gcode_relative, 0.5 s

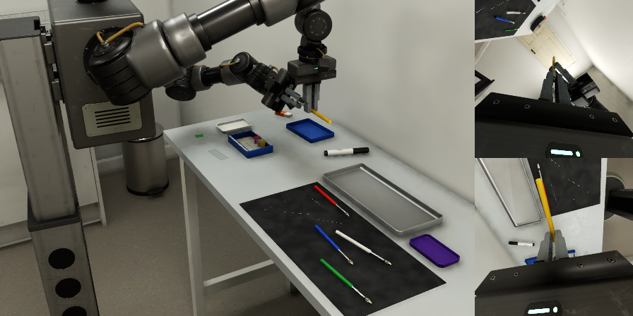R 532 -110 238, 0 0 -100, -100 -9 0, 7. L 526 -46 230, 9 -100 0, 58 5 81, 6. Camera -36 -1265 751, 27 85 -45, 95 -32 -3

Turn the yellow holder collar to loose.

T1 G91 G1 X0.0 Y0.1 Z0.0 A0.0 B0.0 C0.0 S0.4
T2 G91 G1 X-0.3 Y0.4 Z-0.4 A0.2 B0.3 C0.0 S19.1
